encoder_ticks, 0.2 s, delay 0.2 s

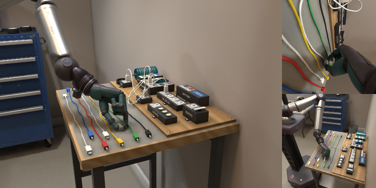R joints -41 79 -45 120 23 -30 -2, 477 -161 835, 0 -73 -68, 100 0 0, 0, tips 15 38 123, 17 61 125, 6 44 63, -10 42 57, -22 41 52. Torso joints 751. Base. Camera 265 -842 1190, 36 87 -34, 92 -39 -2
1582,2950,1536,3412,2313,1701,2022,0,15,38,123,17,61,125,6,44,63,-10,42,57,-22,41,52,751,0,0,2048

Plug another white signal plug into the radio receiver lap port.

1697,2684,1565,3438,2098,1766,2029,0,15,43,121,17,52,122,6,45,62,-10,43,56,-22,42,51,751,0,0,2048
